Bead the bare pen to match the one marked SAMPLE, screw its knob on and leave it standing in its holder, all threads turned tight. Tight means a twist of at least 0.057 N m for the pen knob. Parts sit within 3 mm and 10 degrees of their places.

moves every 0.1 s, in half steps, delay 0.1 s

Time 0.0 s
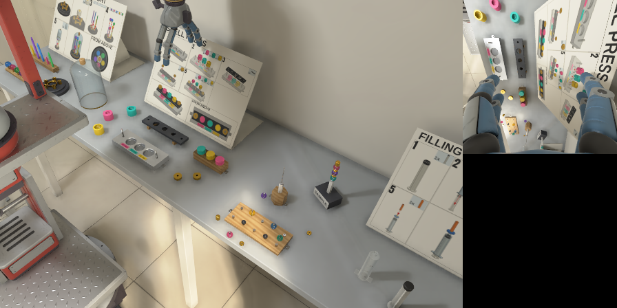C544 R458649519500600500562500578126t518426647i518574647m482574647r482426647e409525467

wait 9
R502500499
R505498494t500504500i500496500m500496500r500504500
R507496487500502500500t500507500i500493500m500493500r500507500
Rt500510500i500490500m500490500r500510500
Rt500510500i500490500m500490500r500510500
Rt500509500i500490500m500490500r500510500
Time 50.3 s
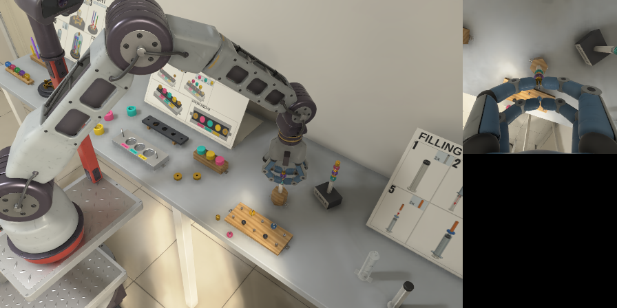C544 R534690425500600500598500478007t518488631i518511631m482509630r482492630e457576405

hold
R500492500t500498500i500502500m500502500r500498500
R499480498t500496500i500505500m500506500r500494500
R494462495t500493500i500508500m500509501r500490501
R482456486500502500500t500492500i500509500m500510501r500489501
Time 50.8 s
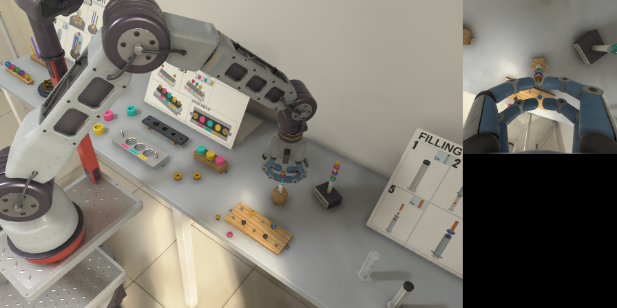C544 R533686424500600500597500477016t518483631i518515631m482514630r482487630e455574404

R457478465t500495500
R434512445498504501500
R425538436498506501500m500502500
R427552438
R430560443501504502500
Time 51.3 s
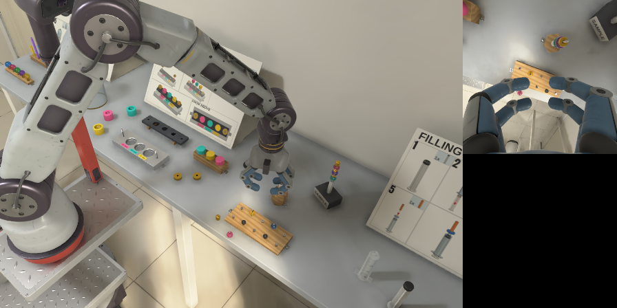C544 R519688412500600500597500474027t518478631i518521631m482521631r482479631e447567399

R433566443501504502500
R434568445500504500500
R437568448500504500500
R447560455
R460548465498502501500
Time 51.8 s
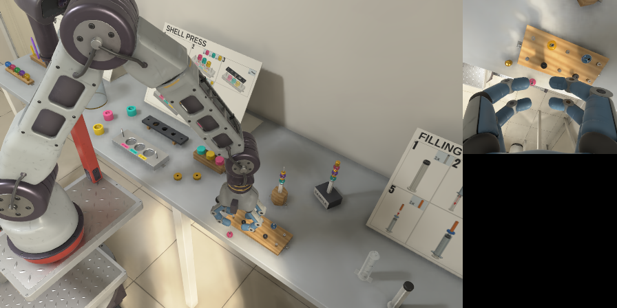C544 R502706398500600501596500471027t518478631i518521631m482521631r482479631e447566393

R474532480
R487518490
R495508496
R498504497
hold
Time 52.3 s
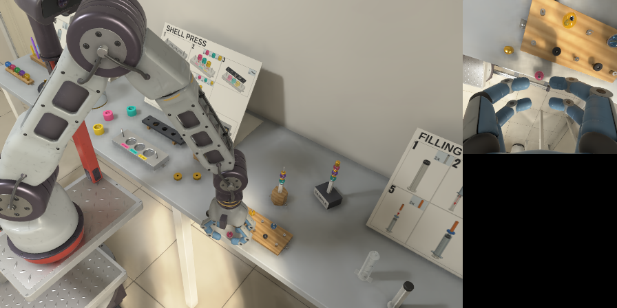C544 R497712394500600500595500470027t518478631i518521631m482521631r482479631e450568391

R500500500
hold
hold
R500512500
R500526500
R498534501
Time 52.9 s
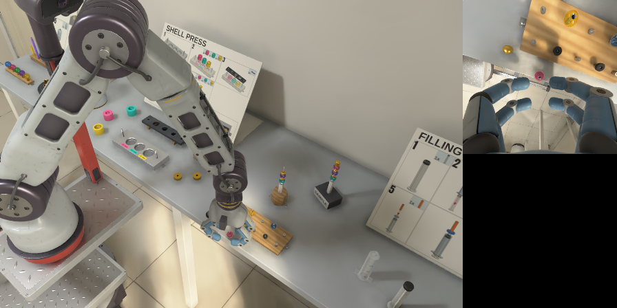C544 R497714394500600500595500470027t518478631i518521631m482521631r482479631e450569391

R498532501
R500526500
R500516500
R500508500
R500506500
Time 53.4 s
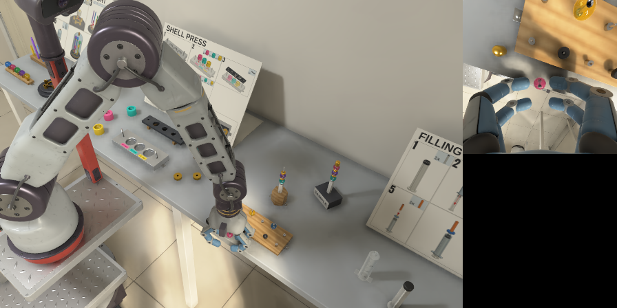C544 R497721394500600500595501470027t518478631i518521631m482521631r482479631e456573391

R500504500
hold
hold
Rt500504500i500497500m500496499r500504499
Rt500506500i500495500m500495499r500506499
Rm500495500r500505500
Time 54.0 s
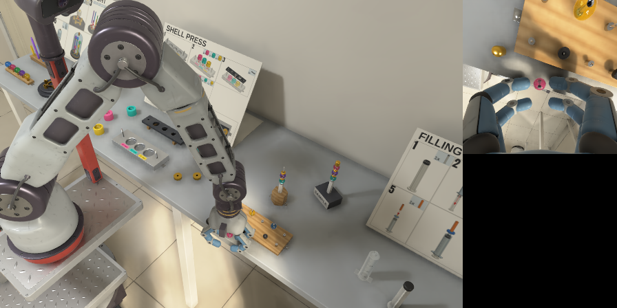C544 R497721394500600501595500470024t518480630i518520630m482520631r482480631e456573391

Rt500502499i500496498m500495498r500505498
Rt500509495i500485492m500484491r500515491
Rt500511494i500482490m500482489r500518489
R500496500499502498500t500509496i500487494m500488494r500512494
R500490500t500508497i500489496m500496500r500504500
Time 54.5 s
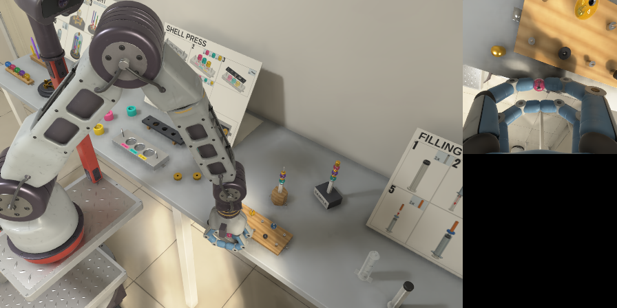C544 R497721394500600500595500470012t518486629i518513628m482507624r482493624e456573391

R501482502500504500500t500505498i500493499m500499502r500501502
R505472506500508500500t500504498i500495499m500502502r500499502
R514460515500512500500t500502499i500497499m500503502r500497502
R528450526500516500500t500501499i500497499m500504502r500496502
R541444537500516500500i500498499m500504502r500496502
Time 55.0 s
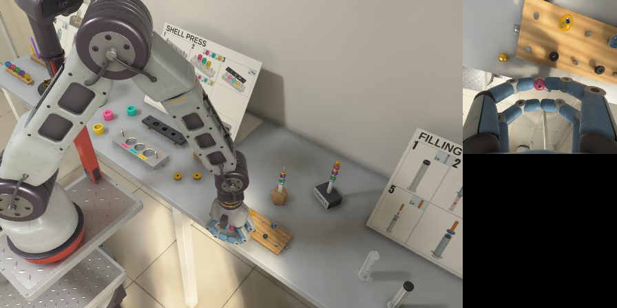C544 R499714396500600500593500463013t518485630i518514630m482508627r482492628e452570392

R548438546501516502500t500501500i500499500m500504502r500496502
R554438550501518502500t500501500
R558436552500516500500m500502501r500497501
R558438552500516500500t500500499i500500499
R556438553500516500500m500502500
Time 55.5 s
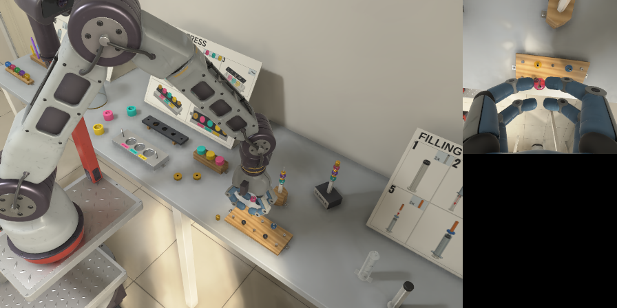C544 R513697409500600500586500449015t518485631i518515631m482513630r482487630e448567397

R556440553500516500500
R558442552502516499500
R554448547502514499500
R543458540500510500500t500500501
R533472530500506500500
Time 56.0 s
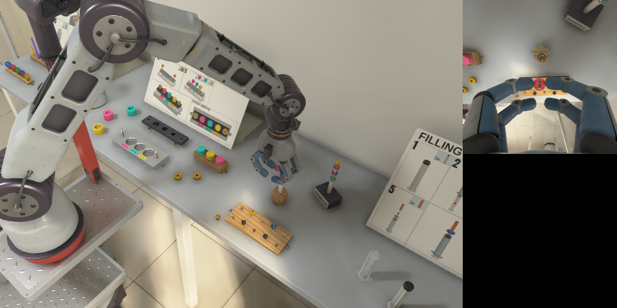C544 R527681422500600500578500437016t518484630i518516630m482514630r482486630e449569402

R522484518r500499500
R512492509i500499500
hold
Rt500501499
R500502500
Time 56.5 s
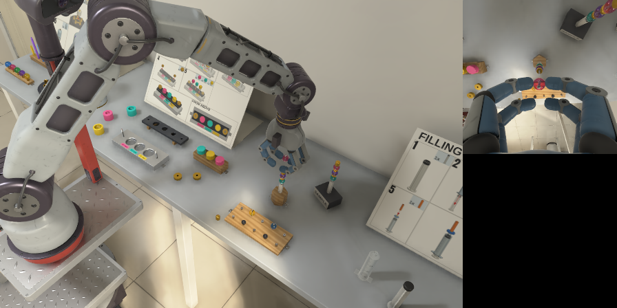C544 R531678426500600500577500436016t518484631i518515630m482514630r482485630e451571404

hold
Rm500500501
hold
R500504500
R501512502
R502518503
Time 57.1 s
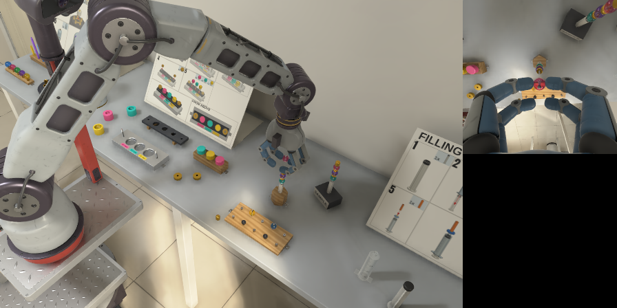C544 R531679426500600500577500436015t518484630i518515630m482515631r482485630e451571404

R501520502500502500500
R500520500
R500516500
R500512500
R500510500
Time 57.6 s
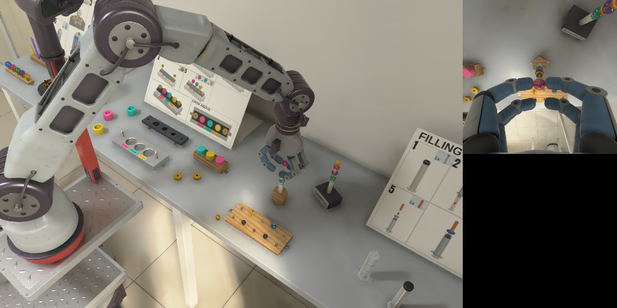C544 R532684426500600500576500435015t518484630i518515630m482514631r482485630e454573405

R500510500
R500510500
R500514500
R500518500
R500518500
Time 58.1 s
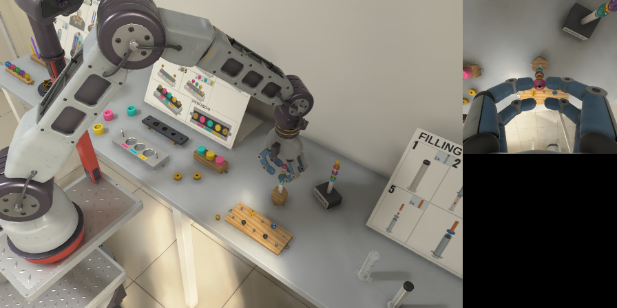C544 R532687426500600500576500435015t518484630i518515630m482514631r482485630e455574405

R500512500
R500508500
hold
hold
hold
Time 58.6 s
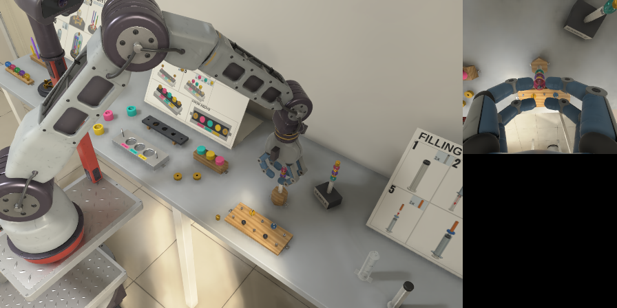C544 R532690426500600500576500435015t518484630i518515630m482514631r482485630e456575406

hold
Ri500499500
Rt500499500i500501500m500501500r500499500
R498498501500502500500
R498492501500506500500t500498500i500502500m500502500r500498500
R498484501500514500500t500498500i500502500m500502500r500498500
R491468502500532500500t500495500i500505500m500506500r500495500
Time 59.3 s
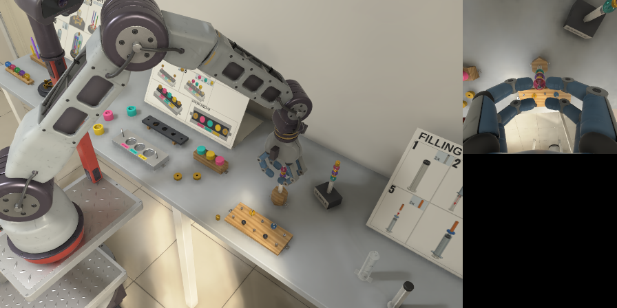C544 R531689426500600500575500434017t518483630i518516630m482515631r482484630e455575406

R480458500500548500500t500496500r500495500
R455474491500550500500
R430502481501542502500
R420524476501524502500
R425538472500508500500
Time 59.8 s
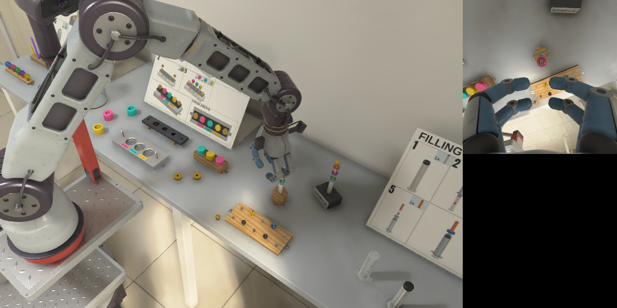C544 R522683424500600500546500411027t518478630i518521630m482521631r482479630e447568404

R428548472
R429552474
R432554474
R435556475
R435558475
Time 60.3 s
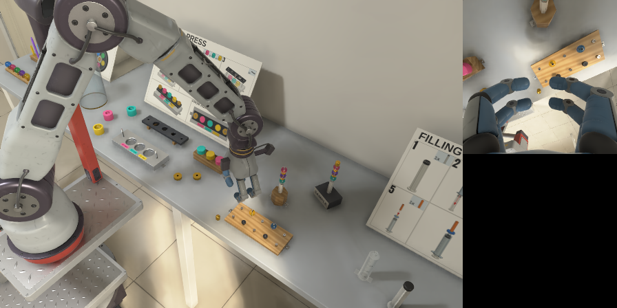C544 R503696417500600500543500409027t518478630i518521630m482521631r482479630e441563401

R436558476
R447550480
R461540485
R475528491
R486516495
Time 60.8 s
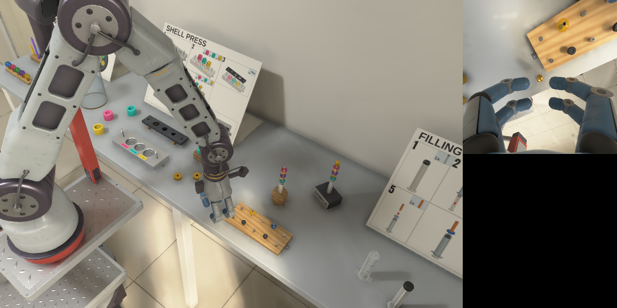C544 R488710411500600500542500409027t518478630i518521630m482521631r482479630e443565400

R493508498
hold
hold
hold
R500514500
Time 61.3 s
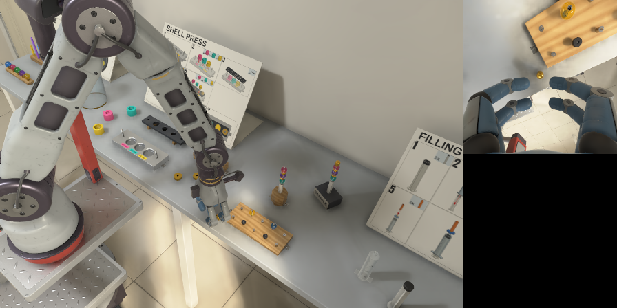C544 R486712411500600500543500410027t518478630i518521630m482521631r482479630e444565401

R502526499
R502534499
R500532500500502500500
R500526500
R500516500
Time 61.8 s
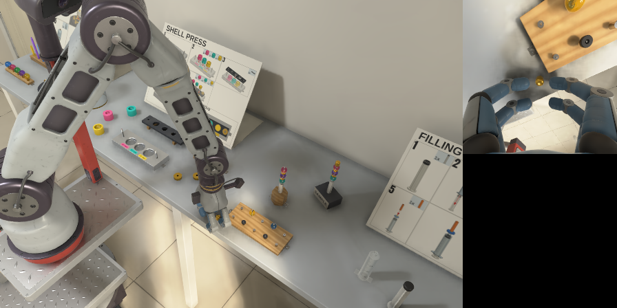C544 R486720410500600500542500409027t518478630i518521630m482521631r482479630e451570402

R500508500
R500504500
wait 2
Rt500505500i500497500m500497500r500503500
Rt500508500i500493500m500493500r500506500
Rt500511500i500490500m500490500r500510500
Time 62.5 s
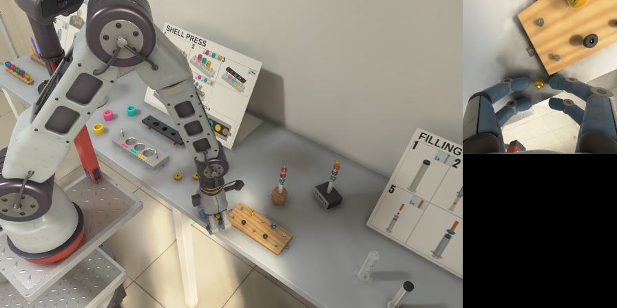C544 R486721410500600500542500409026t518479630i518521630m482521630r482479630e451571402

Rt500502499i500495498m500495498r500505498
Rt500509494i500484491m500484491r500516491
Rt500515489i500476482m500476482r500524482
R500498500500496500500t500513492i500481488m500482488r500518488
R500494497500488500500t500511495i500484492m500491497r500509497
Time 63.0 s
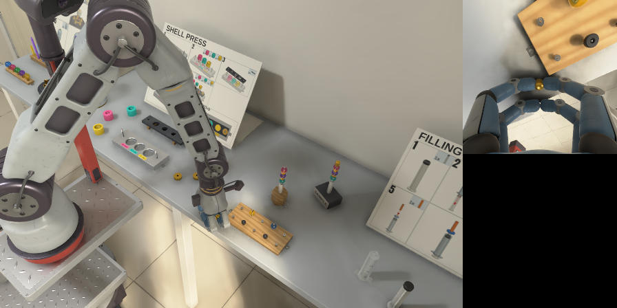C544 R486721410500600500542500409008t518488629i518512628m482506625r482494624e452571402

R499488496500472500500t500507497i500489495m500496500r500504500
R498482491500452500500t500506497i500490495m500497500r500503500
R499470488500432500500t500505498i500491496m500498500r500502500
R501456489500418500500t500505497m500498498
R511444491500410500500i500491495m500497498
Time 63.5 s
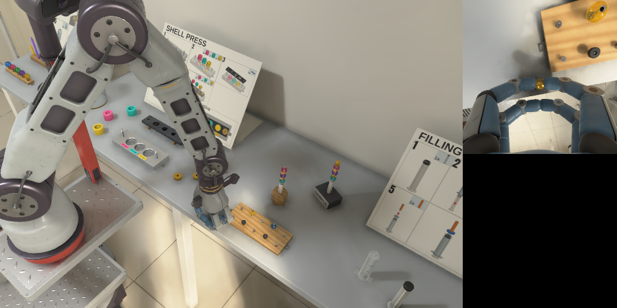C544 R485715408500600500576500435008t518488630i518512630m482506627r482494627e446566400

R526436498500406500500t500508496i500488494m500494497r500506498
R536434505499406498500
R543436510499406498500
R547438514498406501500
R549438518498408501500t500506497i500489495m500496498r500503499
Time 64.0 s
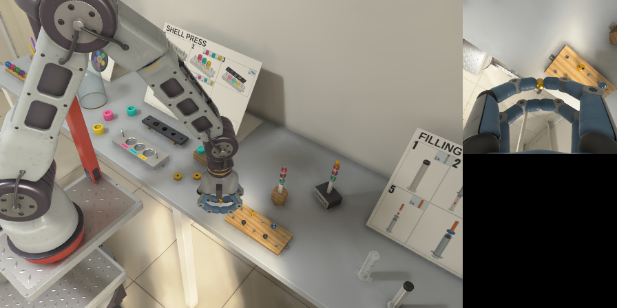C544 R494698409500600500599499516008t518489630i518512630m482506628r482495627e437561398

R550438522500408500500t500506498i500491496m500497499r500502500
R551440524500406500500t500505498i500492496m500498499r500501500
R551444526500406500500i500493497m500499500
R550446529500406500500t500504498i500494497r500499500
R550446529500406500500t500503498m500501500
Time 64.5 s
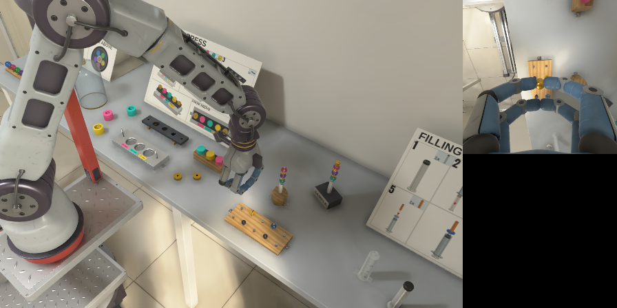C544 R506684415500600500559500581008t518489630i518512631m482507628r482494628e436560398

R550448532500406500500t500503499i500495498r500499501
R549450533500406500500r500499501
R549454533499408498500r500499500
R550456532499408498500
R550462535500406500500
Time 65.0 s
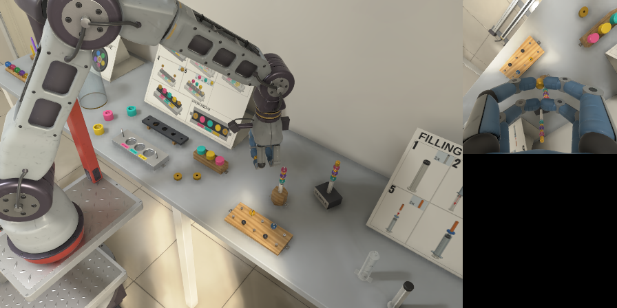C544 R520670423500600500475500597008t518488631i518513631m482508628r482492629e440563402

R553476535500406500500
R553494535500406500500t500504498i500494497r500501500
R543520530500408500500m500499500
R527546522502410499500
R514556512502422499500
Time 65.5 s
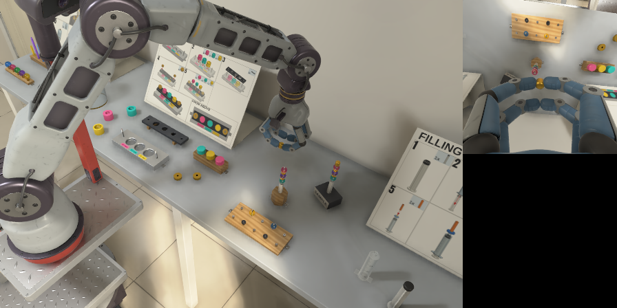C544 R534667433499600500407499536008t518489631i518513631m482508628r482492629e451571407

R502552506500440500500
R500538503499460498500t500503498
R498524501500480497500i500495497m500501500
R499512498r500499500
Ri500496498m500501501
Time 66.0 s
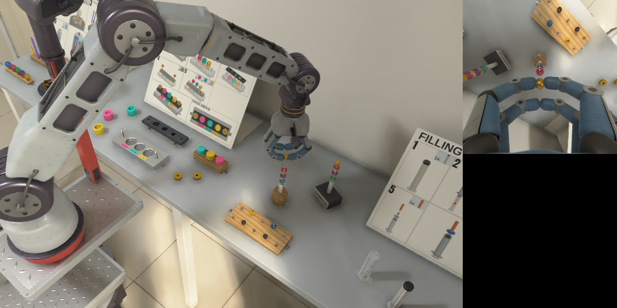C544 R534678434500600500400500496008t518488631i518513631m482507628r482492629e454574409

hold
hold
R500512500
R500522497
R500526497
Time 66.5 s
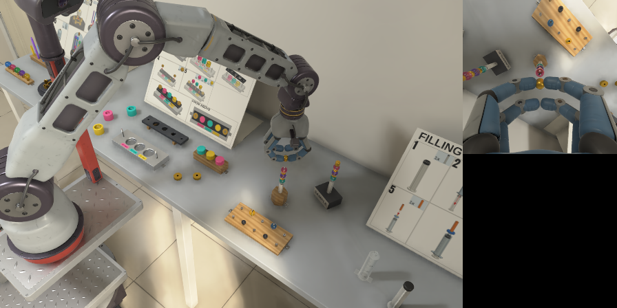C544 R535679434500600500400500496009t518488631i518513631m482508629r482491629e454574408

R502522499
R500518500
R500510500
R500506500
R500506500
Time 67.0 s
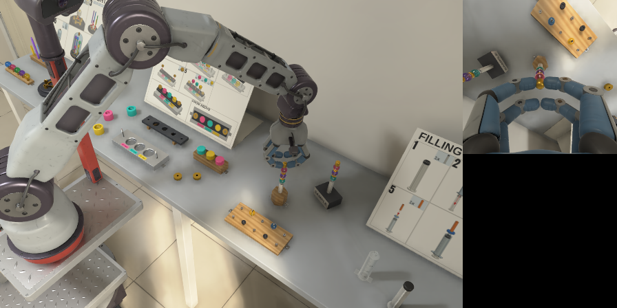C544 R535684434500600500400500496009t518488631i518513631m482508629r482491629e456576409

R500504500
R501502502500504500500
R503502500500522500500
R507502499501546502500
R510500497501576502500
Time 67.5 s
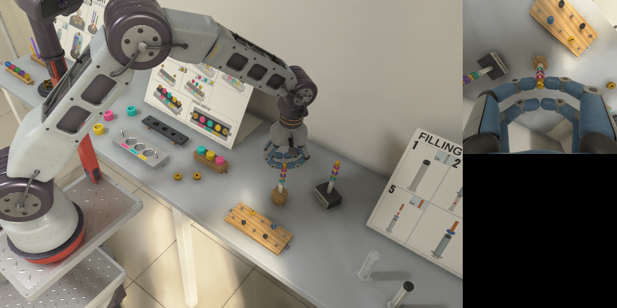C544 R535685434500600500400500503008t518489631i518513631m482508629r482491629e456576409

R512502493500600500500
R513502490500608500500i500495498r500501500
R511500489500610500500i500494497m500499499
R507500487500612500500t500504498i500493497m500498499r500502499
R505502484501612502500m500497498r500502499
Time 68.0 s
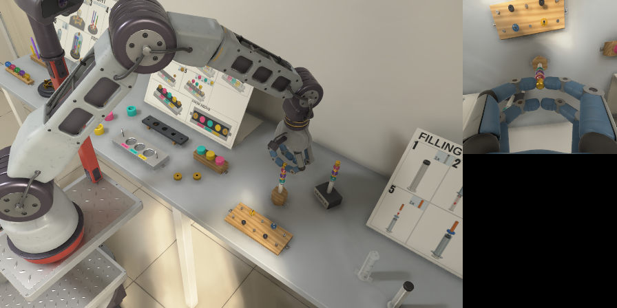C544 R538685432500600500438500579008t518489631i518513631m482508629r482492629e458578408

R502502483501610502500i500492497r500502499
R498500484500610500500i500493496
R496500485500610500500
R493502485500610500500
R490500487500610500500
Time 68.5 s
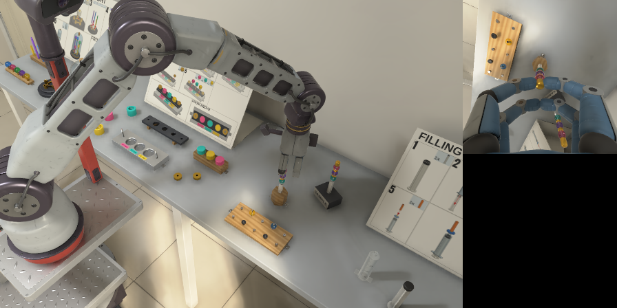C544 R538685427500600500545500589008t518489631i518512630m482507628r482493628e458577406

R487500490500610500500i500494497m500499500r500501500
R487500493500610500500
R486500495500612500500
R484500499500612500500m500500499
R484500502500610500500
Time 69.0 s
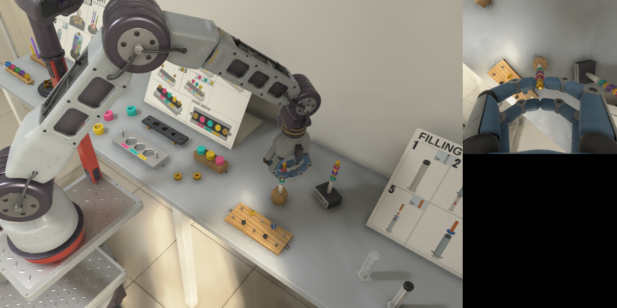C544 R535685425500600500599500517008t518489631i518513630m482507629r482493629e456575405

R484500505500610500500
R486500508500610500500r500500499
R489500511500610500500m500499500
R493500513502610499500
R494500515502610499500i500493497m500498500r500501500
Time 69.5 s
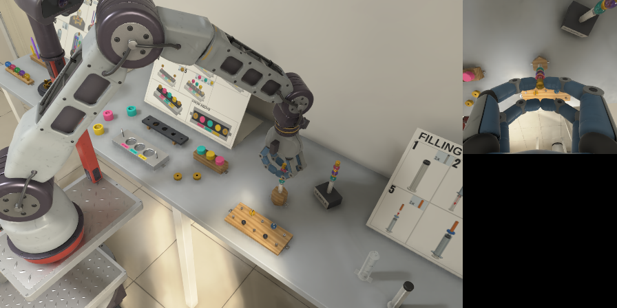C544 R531685427500600500558500418008t518489631i518513630m482507628r482493628e453573406

R497500515501612502500
R499500516501612502500
R504502515500610500500
R507500515500610500500
R508500514500608500500i500494497m500500499
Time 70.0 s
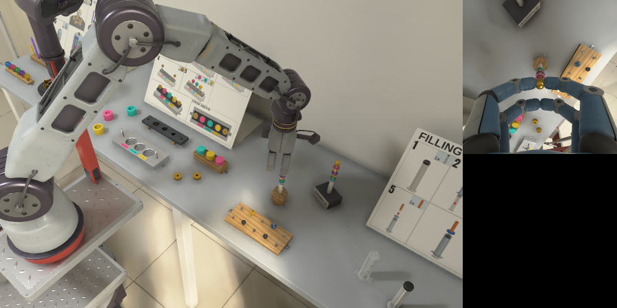C544 R531685431500600500469500405008t518489631i518513631m482507629r482493629e454574407

R507500509500588500500r500500499
R506500505500562500500t500503499m500501500
R504500502500534500500
R501500502500512500500r500500501
Ri500496498m500501501r500499501
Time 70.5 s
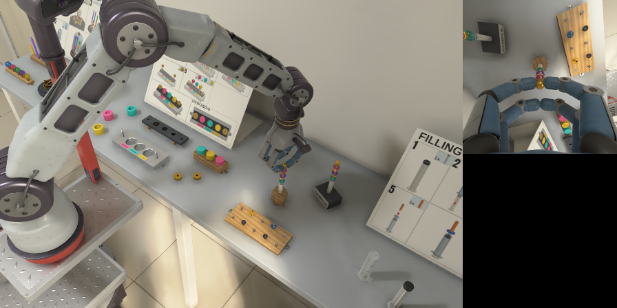C544 R532685433500600500415500447008t518489631i518513631m482508628r482493628e455575409

hold
Rt500502499i500497499
Rt500501500i500499500
Rt500499500i500499500m500500499
Ri500500499
R498502501500496500500t500499500i500501500m500501500r500499500
R494502499500478500500t500499500m500502500r500498500
R492500496500454500500t500496500i500504500m500504500r500496500
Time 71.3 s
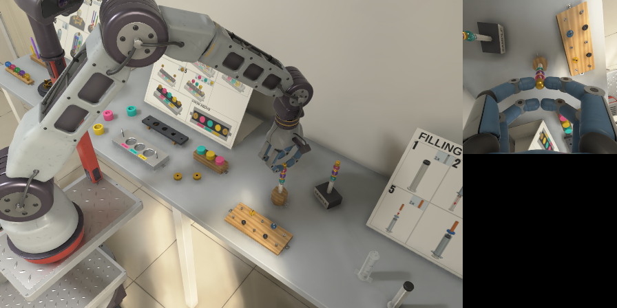C544 R532685433500600500419500442012t518487631i518514631m482509629r482491629e454575409

R491500492500424500500t500494500i500506500m500507501r500493501
R492500486500400500500t500495499i500504499m500507501r500493501
R493500485500392500500t500498499m500506501
R495500484500390500500i500499500m500503502r500497501
R499500483500388500500t500501500m500502501
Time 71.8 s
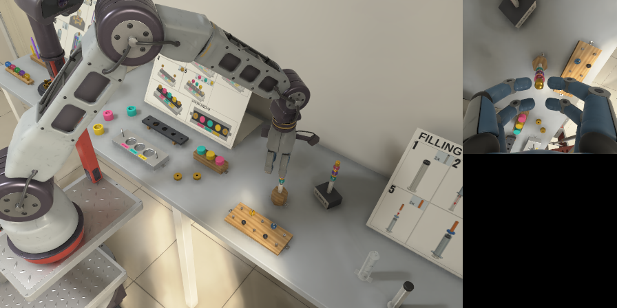C544 R530685430500600500493500400021t518482630i518519630m482517630r482483630e453573407

R504500482500388500500
R508500484500390500500
R509500485500390500500r500499500
R511500489499388498500
R514500492499388498500
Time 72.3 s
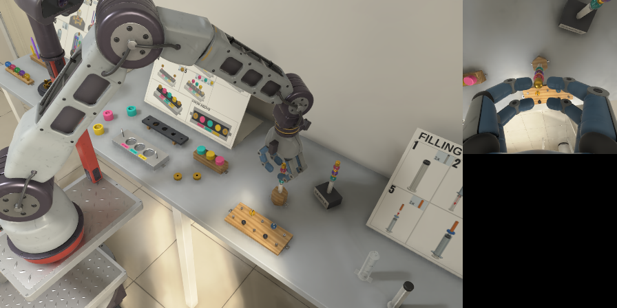C544 R532685426500600500582500443020t518482631i518518631m482518630r482482630e454573405

R515500493500390500500
R518500497500390500500
R518500501500388500500
R516500505500388500500
R515500506500390500500
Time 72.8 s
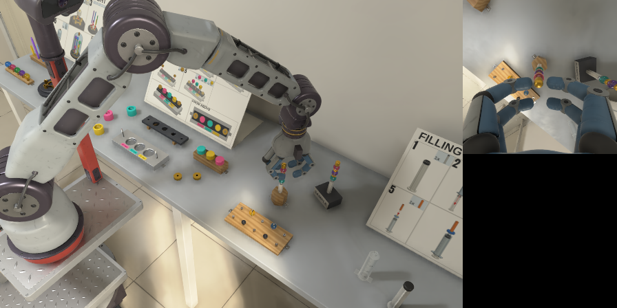C544 R536685425500600500591500542019t518482631i518518631m482518630r482482630e457576405

R513500510499390498500
R511500514499388498500
R508500517500388500500
R505500516500390500500
R501500517500390500500
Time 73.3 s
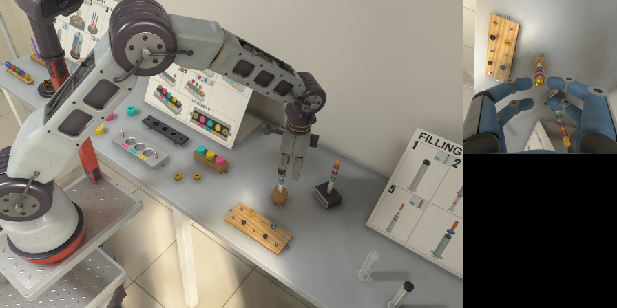C544 R539685429500600500521500598019t518482631i518518631m482518630r482482630e459578406

R498500517500388500500
R495500516500388500500
R491500515499390498500
R487500513499390498500
R485500509500390500500
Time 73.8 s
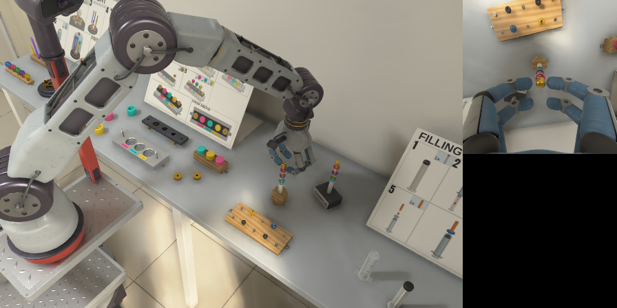C544 R537685433500600500427500568019t518482631i518518631m482518630r482482630e458578409

R485500507500394500500
R488500504500414500500
R491500502500440500500
R494500499500466500500
R497500500500486500500
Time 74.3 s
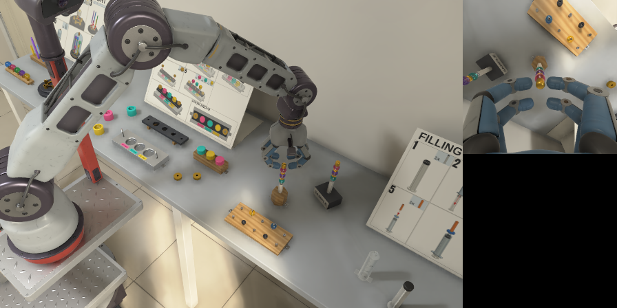C544 R534685434500600500400500496019t518482631i518518631m482518630r482482630e456576409

R500500500500496500500
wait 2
Rt500504500i500496500m500497500r500503500
Rt500505500i500495500m500495500r500505500
R498500501i500495500
Rt500503500i500495500m500495500r500505500
